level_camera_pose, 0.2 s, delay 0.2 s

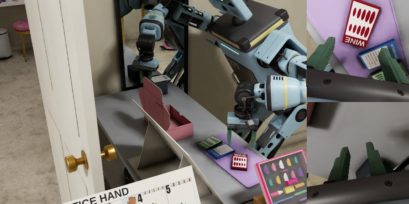R -62 711 1670, -6 99 13, -94 -10 33, 29. L 309 788 1215, 0 100 0, -99 0 17, 75. Base. Camera 875, -2 44 90, 100 3 0
R485678668494599513406490533029 L577697554500600500401500517075 B500500500

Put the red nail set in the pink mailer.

L577702552500600500402500520072
